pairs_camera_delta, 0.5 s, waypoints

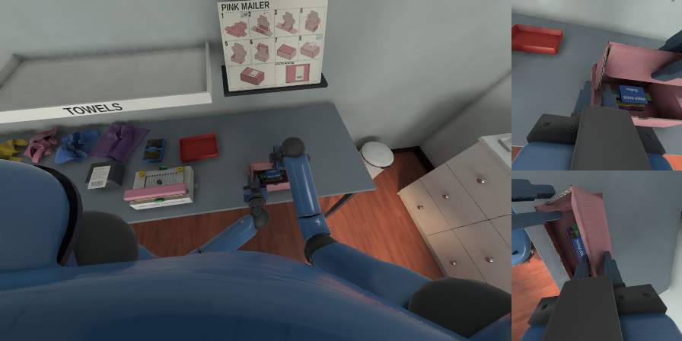R 86 -35 830, -15 16 98, -9 -98 15, 28. L -12 36 843, -11 -58 81, 99 -8 7, 22. Base. Head 10 60. Camera 856, 0 -50 -87

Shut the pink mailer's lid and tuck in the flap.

R: position x=+3 y=+20 z=+9 rotation rx=+10.6 ry=-0.8 rz=+1.1 grip=-1 | L: position x=-54 y=+27 z=-42 rotation rx=+0.0 ry=-0.1 rz=+0.0 | base forward=+0 left=+0 turn_left=+0.0 | head pan=-0.1 tilt=+0.0
